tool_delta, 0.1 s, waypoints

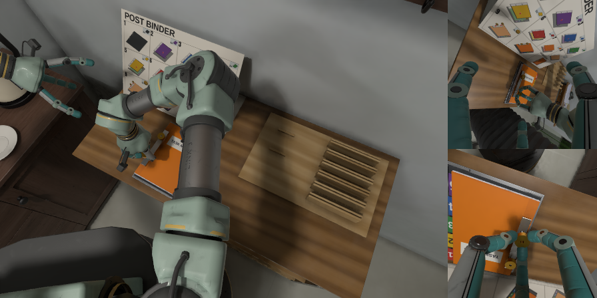R -269 798 332, 1 100 0, -76 1 65, 19, tips 0 -17 146, 15 9 145, -15 8 146. L -424 632 465, 70 71 12, 57 -65 50, 142, tips 0 82 147, 71 -41 147, -71 -41 147. Base. Camera 866, -2 92 40, 100 3 0

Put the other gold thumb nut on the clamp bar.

R499500505500500501486t500510495i490494495m511492494 L500500500500500500500 B500500501
